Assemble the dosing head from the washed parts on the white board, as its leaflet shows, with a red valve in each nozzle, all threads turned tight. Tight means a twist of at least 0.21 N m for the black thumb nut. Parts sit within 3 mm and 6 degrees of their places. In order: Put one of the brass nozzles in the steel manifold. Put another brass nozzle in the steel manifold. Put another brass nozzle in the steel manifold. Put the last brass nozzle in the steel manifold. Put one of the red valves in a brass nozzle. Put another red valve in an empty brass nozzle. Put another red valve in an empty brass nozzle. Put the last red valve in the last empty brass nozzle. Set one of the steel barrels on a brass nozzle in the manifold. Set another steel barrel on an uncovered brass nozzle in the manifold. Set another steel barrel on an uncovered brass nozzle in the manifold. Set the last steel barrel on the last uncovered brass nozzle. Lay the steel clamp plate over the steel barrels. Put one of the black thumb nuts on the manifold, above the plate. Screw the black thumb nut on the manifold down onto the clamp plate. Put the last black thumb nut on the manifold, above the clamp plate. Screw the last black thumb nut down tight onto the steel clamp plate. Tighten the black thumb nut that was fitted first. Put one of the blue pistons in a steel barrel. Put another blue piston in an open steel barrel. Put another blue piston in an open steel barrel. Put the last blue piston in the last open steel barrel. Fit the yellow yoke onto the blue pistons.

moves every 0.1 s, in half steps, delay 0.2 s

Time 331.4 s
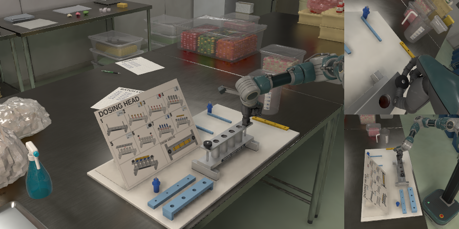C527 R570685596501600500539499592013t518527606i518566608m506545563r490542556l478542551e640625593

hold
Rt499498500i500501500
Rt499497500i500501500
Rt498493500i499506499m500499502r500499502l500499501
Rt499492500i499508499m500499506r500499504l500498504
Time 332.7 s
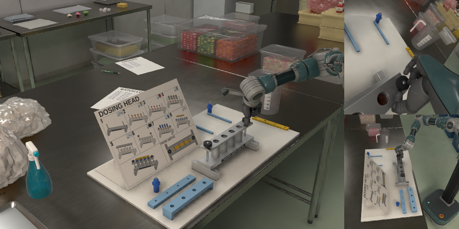C527 R570684596500600501517499599026t516518607i516576608m506543574r490540565l478540558e642620594

R500498497499414499500
R500498497499410499500
R500500497499408501500
R501498499499406501500
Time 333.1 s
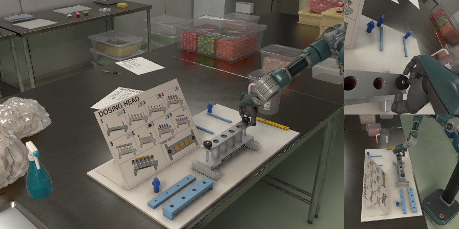C527 R570684597501600502460499592026t516518607i516576608m506544574r490540566l479540559e648599596

R501498499497406500500
R500498500497408500500
R500498500499412501500
R499498501499416501500
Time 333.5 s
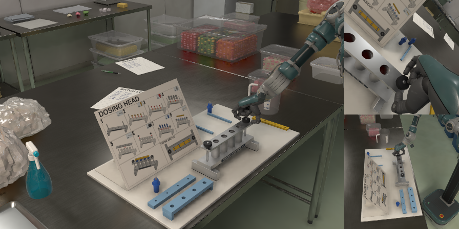C527 R570684597501600502412500548026t516518607i516576608m506544574r490540566l479540559e648578594

R499498501499420501500
R499498499499428501500
R499498499500440500500
R500498497500466500500
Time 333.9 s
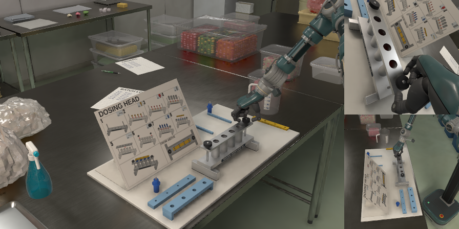C527 R569684597500600501400500491026t516518607i516576608m506544574r490540566l479540559e644571593

hold
hold
R501498499500500500500
hold
